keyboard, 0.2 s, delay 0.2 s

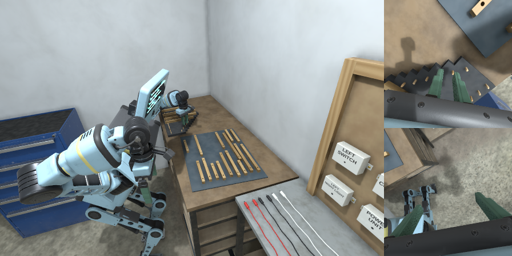R -176 475 465, 0 100 0, 4 0 -100, 110. L -109 686 1280, 0 100 1, -74 1 -67, 21. Base. Camera 759, -4 50 87, 100 8 0

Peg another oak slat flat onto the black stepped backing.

L> d18 s44 e8
